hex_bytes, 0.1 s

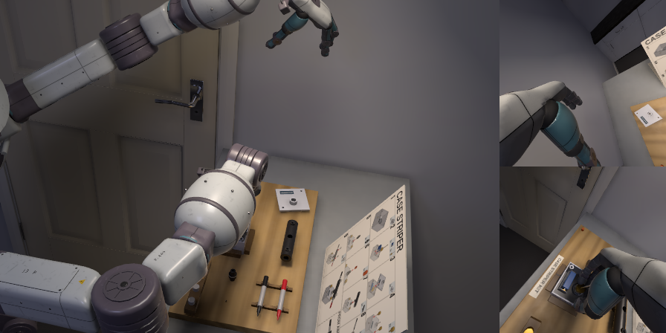R 33 1071 1080, -5 96 -27, 19 28 94, 31, tips 22 33 153, 34 84 154, 9 85 155. L 166 680 1331, -21 93 31, -97 -15 -21, 119, tips 21 14 152, 30 -130 154, 6 -130 154. Base. Camera 1157, 4 63 78, 100 -6 0

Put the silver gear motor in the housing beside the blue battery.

7F7812776800800800A828008008008008008008017D77FC800800800800800800000800800800800800800800800800800800800
